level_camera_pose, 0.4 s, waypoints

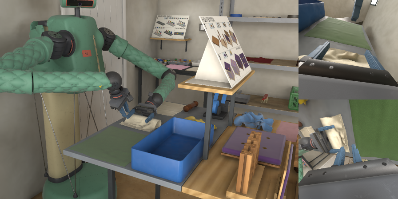R -110 475 1365, 25 87 43, -43 50 -75, 22. L -54 541 1458, -48 26 -84, -87 0 50, 110. Base. Camera 1385, 1 28 96, 100 -2 0
R472619591525587543457550425022 L487635615452526416413500550110 B500500500

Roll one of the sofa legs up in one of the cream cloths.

R473619591 L489635618452527417413500550110
